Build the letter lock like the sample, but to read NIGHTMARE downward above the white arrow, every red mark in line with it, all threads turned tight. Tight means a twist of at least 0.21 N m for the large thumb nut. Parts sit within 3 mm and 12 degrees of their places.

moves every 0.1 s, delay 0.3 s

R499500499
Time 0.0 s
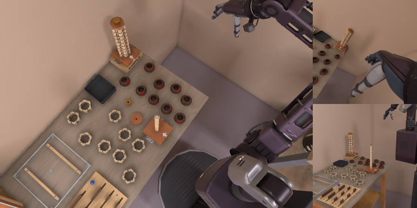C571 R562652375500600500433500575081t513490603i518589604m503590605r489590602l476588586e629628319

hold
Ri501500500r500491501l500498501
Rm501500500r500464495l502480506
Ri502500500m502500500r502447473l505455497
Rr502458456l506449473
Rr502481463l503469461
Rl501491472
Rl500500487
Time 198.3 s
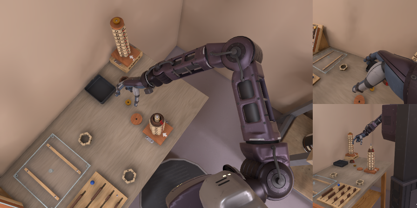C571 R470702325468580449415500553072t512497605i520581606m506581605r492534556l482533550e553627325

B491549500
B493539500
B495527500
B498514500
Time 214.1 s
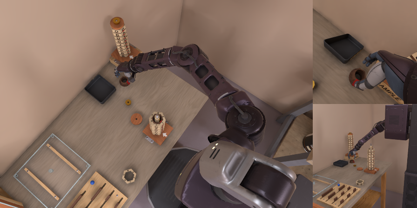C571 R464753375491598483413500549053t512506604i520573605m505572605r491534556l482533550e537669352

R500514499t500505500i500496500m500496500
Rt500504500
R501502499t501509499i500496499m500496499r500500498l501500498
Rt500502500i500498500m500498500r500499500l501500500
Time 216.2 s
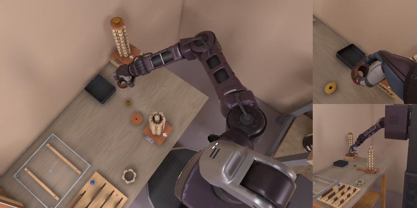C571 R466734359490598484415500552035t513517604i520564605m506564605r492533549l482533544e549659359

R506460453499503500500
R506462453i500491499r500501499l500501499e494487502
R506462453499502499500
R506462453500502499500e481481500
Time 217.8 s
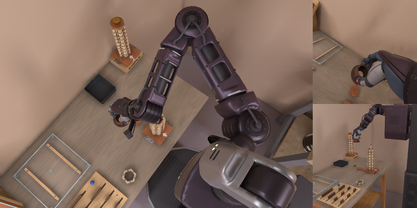C571 R473687305488598485421500561035t513517604i520564605m505564605r491536547l482535543e529627355

hold
R499500498
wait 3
B499499500
B492492500
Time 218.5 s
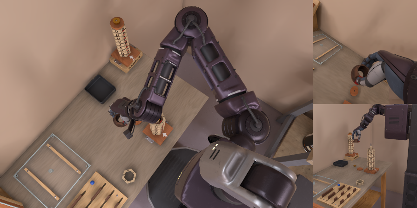C571 R473687305489598485421500561035t513517604i520564605m505564605r491536547l482535543e529628354

B482480501
B472467501
B465459501
B462457501
B464460502
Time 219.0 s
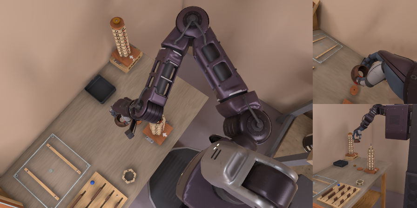C571 R478687305489598485421501561035t513517604i520564605m505564605r491536547l482535543e538627356

B471468501
B482480501
hold
hold
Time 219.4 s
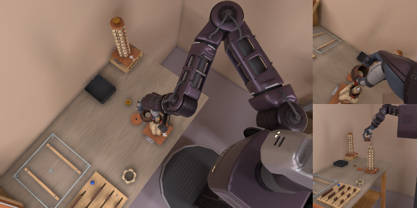C571 R502687310488598485421500561035t513517604i520564605m505564605r491536547l482535543e559628360

hold
hold
hold
hold
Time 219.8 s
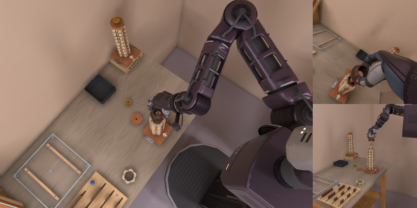C571 R506687310489598485420500561035t513517604i520564605m505564605r491536547l482535543e561628360

hold
hold
hold
hold
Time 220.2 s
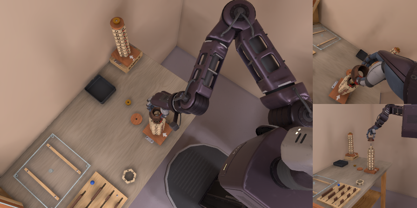C571 R506687310489598485420500561035t513517604i520564605m505564605r491536547l482535543e561628360

hold
R501513499e497500499
R501526498e492500497
R501531498500499500500e490501495
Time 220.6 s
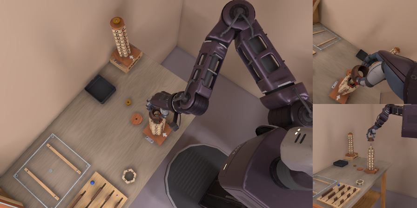C571 R505687310489598485420500561035t513517604i520564605m505564605r491536547l482535543e561628360

R501525499e491501494
R501518499e493500496
R501514499e494501497
Re497501499
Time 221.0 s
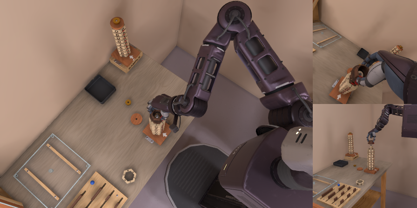C571 R506696310489598484420500560035t513517604i520564605m505564605r491536547l482535543e558628359

R500504498500500500500
hold
hold
hold
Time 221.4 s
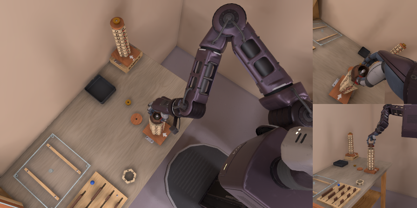C571 R506701310488598484420500560035t513517604i520564605m505564605r491536547l482535543e557628358

hold
R501505499
R501510499
R500513499
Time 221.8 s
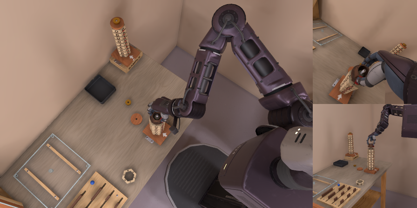C571 R506701310488598484420500560035t513517604i520564605m505564605r491536547l482535543e556629358

R500511499e497506499
hold
hold
R500500498
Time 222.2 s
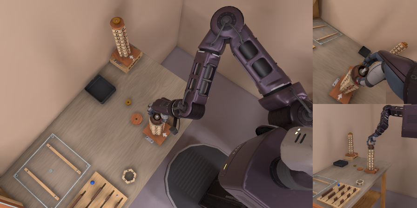C571 R506705310488598484420500560035t513517604i520564605m505564605r491536547l482535543e556632358

hold
hold
Rt501509499i499495500m500495499
Rt499500500i500499500m500499500
Rt500498500i500502500m500502500
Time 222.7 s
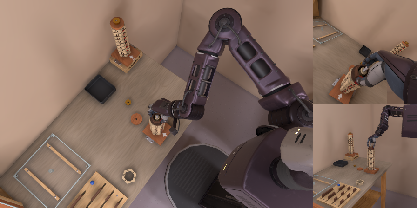C571 R506706310488598484420500560035t513517604i520564605m505564605r491536547l482535543e555632358

Rt500496500i500504500m500504500
Rt500493500i500507500m500506500r500500501l500500501
Ri500504500r500499504l501498504
Rm500502500r500499503l500499503
Rt500499500r500499505l501499505
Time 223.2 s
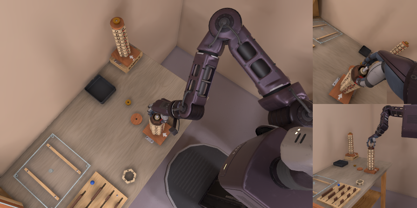C571 R506706310488598484420500560042t513513604i520568606m505568606r491536547l481535543e555632358

R498493498i500499500r500499504
R496480495500499500500r500499504l501499503
R488478484500498500500r500500502
R478488468500496500500l500500501e470489477
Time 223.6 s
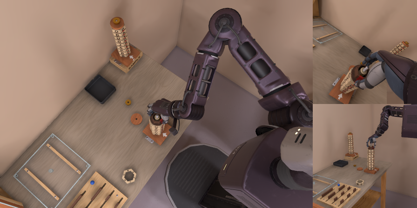C571 R506706310488598484420500560050t512508604i520571606m505571606r491534552l482533547e555632358

R470505456500495500500t500488500i500511500m500511500e455499464
R469516450500494500500e453508460
R473525451500494500500
R478530453500494500500
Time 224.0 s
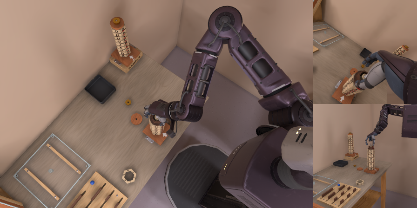C571 R500700303489598484418500557050t512508605i520571606m505571606r491534555l482533550e546627350

R481535456500494500500
R483538457500493501500e480548469
R483542460500493501500e490560475
R484545462500493501500e499568478
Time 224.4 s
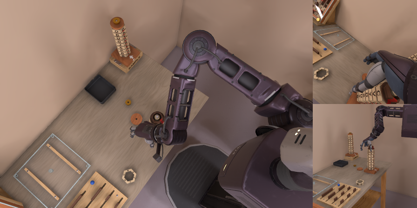C571 R490710284491598483414501550072t512497605i520581606m505582606r491534555l482533550e531638335

R484546467500493500500e505566476
R485548470500491500500e511564475
R484549473500490501500e516561473
R484550477500490501500e519556471
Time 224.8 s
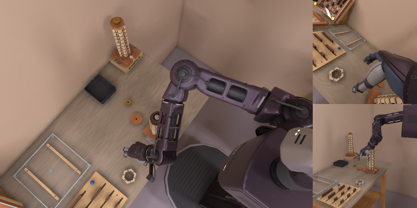C571 R483726269492598482409500542072t512497604i520581606m505582606r491534555l482533550e529661325

R486546483500492501500e519547472
R490540489500494501500e519538476
R495529495501496501500e515527483
R498515499
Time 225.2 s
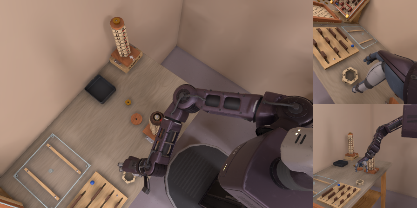C571 R476745258495598481405501530072t512497604i520581606m505582606r491534555l482533550e535682314

R500505501
hold
hold
hold
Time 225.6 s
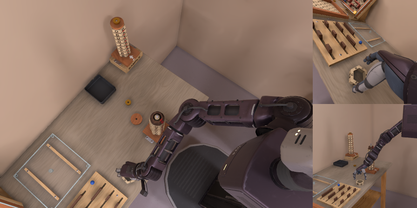C571 R474754256495598482403500526072t512497604i520581606m505582606r491534555l482533550e539689309

hold
R501500501
R501501502
hold
hold
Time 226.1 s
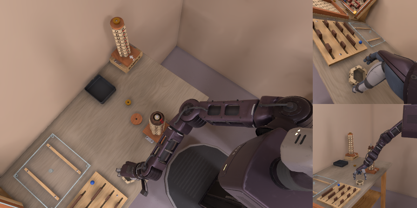C571 R474754256495598482403500526072t512497604i520581606m505582606r491534555l482533550e539689309

hold
R500509499e505508494
R499518498t500505500i500497500m500496500e510514488
R500520498e511515487
R500515499t500505500i500497500m500496500e508510490
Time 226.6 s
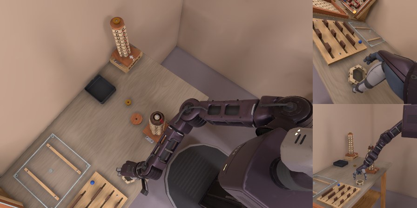C571 R474756257495598482403500526072t512497604i520581606m505582606r491534555l482533550e539690309

R500508499t500501500i500501500m500499500e505506495
Rt500506501i500498500m500497500l500500499e502502498
Rt500502500i500501500m500499500l501500500
Rt500507500i500497500m500497500r500500499l500500499
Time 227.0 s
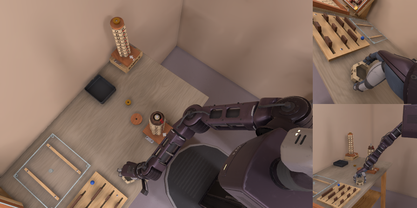C571 R474762257495598482403500526063t512502605i520578606m505578606r491534555l482533550e543695305

Rt500502500m500495500r500500501l500500501
Rt500503500r500500501
Rt500498500i500497500m500501500
Rt500498500
Ri500497500
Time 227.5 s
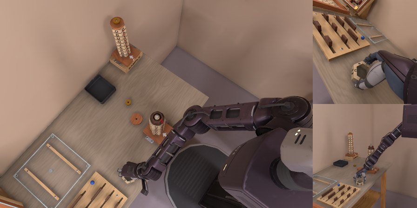C571 R474762256495598482403500526056t513506605i520575606m505574606r491534556l482533550e543695305

Rt500498500i500497500
Ri500497500
Rt500502500i500501500m500498500
Rt501509500i500498500m500495499r500500498l501500498
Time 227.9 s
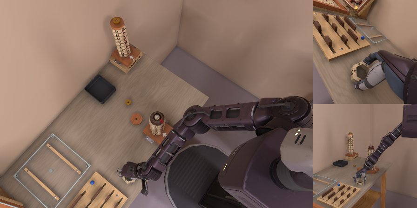C571 R474762256495598482403500526058t512504605i520573606m505576606r491534556l482533550e543695305

Rt501515500i499495500m500493499
Rt501514499i499493499m500494499r500500497l501500498
R501497500t500514499i499491499m500493499l501500498
R502484500500499500500m500492499r500500498e504501508
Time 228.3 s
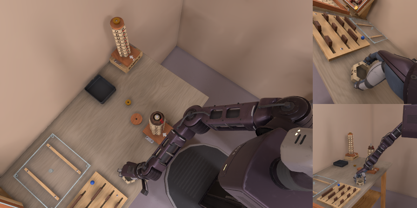C571 R474762256495598482403500526054t513506605i520573606m505573605r491534554l482533549e543695305

R504468501500497500500r500500498l500500498e508503515
R512455503500493500500t501514499r500500498l500500498e515506523
R520450506500488500500i500492500r500500498e516504531
R524452510500484500500r500500498l500500498e512494538
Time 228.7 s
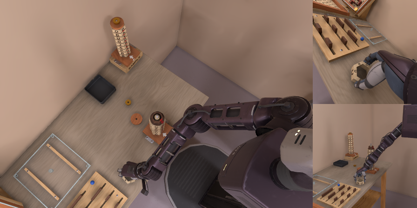C571 R475756257495598482403500524053t512506605i520572605m505572605r492534552l483533547e544695308

R524455513500481500500e505484542
R520459515500479500500r500501498l500501498e501477542
R516463516500479499500e500473540
R513465517500479499500
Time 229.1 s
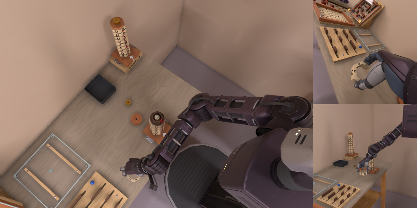C571 R483737260498598481400499505053t512506605i520572605m505572605r492534550l482533545e549694321

R512467517500479499500
R510468518500478500500t501515499r500501499l500501499
R509469519500478500500
R508470520499479499500
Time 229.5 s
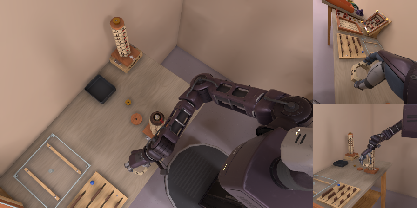C571 R489724267504598482403500477053t512506605i520572605m505572605r492535548l482534543e549683336

R508472520500480499500
R508472521500479500500
R508473521500479500500
R508475522500479499500
